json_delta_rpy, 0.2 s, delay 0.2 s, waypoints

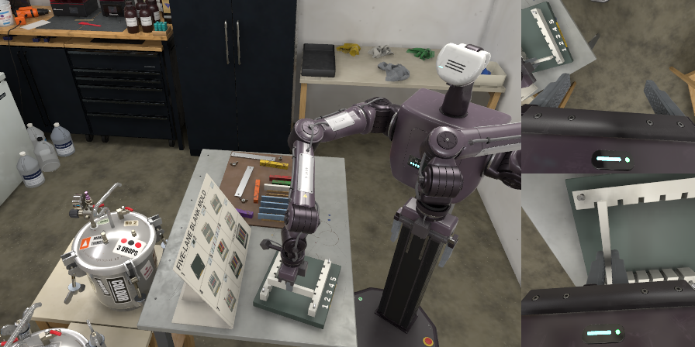R 603 -173 92, 1 0 -100, -94 -33 -1, 9. L 513 125 403, 0 0 -100, 0 100 0, 110. Base. Camera 1259 277 1162, -59 -51 -62, -65 76 -1

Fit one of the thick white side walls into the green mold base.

{"right": {"position": {"x": 4.8, "y": 5.8, "z": -1.9}, "rotation": {"roll": 0.2, "pitch": -0.1, "yaw": 0.1}, "grip": 0.00}, "left": {"position": {"x": -0.6, "y": -1.0, "z": 0.3}, "rotation": {"roll": 0.0, "pitch": -0.1, "yaw": 0.0}}, "base": {"forward": -0.2, "left": -0.2, "turn_left": 0.1}}
